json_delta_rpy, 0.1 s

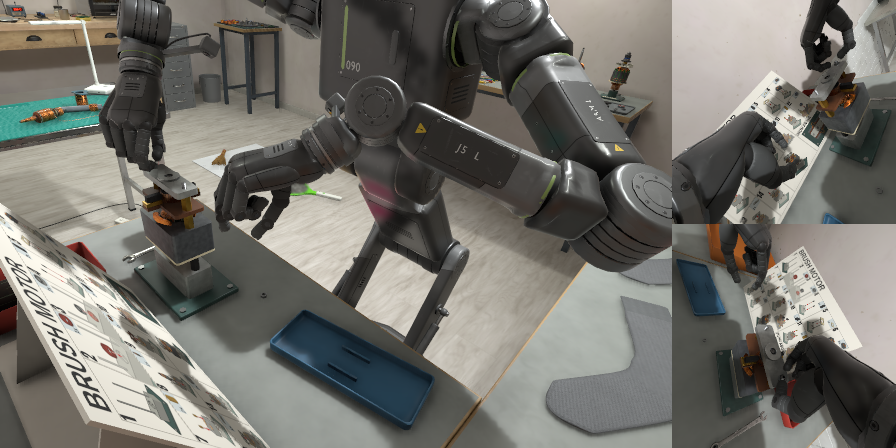R 448 -118 1027, 0 -1 -100, 69 73 0, 7, tips 18 31 106, 18 63 108, 6 43 74, -10 40 66, -21 39 59. L 438 104 1017, 25 -18 -95, -78 55 -31, 15, tips 15 -26 124, 15 -68 125, 7 -44 74, -10 -40 66, -21 -39 60. Base. Camera 694 490 1303, -64 -56 -52, -69 72 6

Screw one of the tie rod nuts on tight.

{"right": {"position": {"x": 0.0, "y": 0.5, "z": 0.4}, "rotation": {"roll": -0.1, "pitch": 0.0, "yaw": 6.5}}}
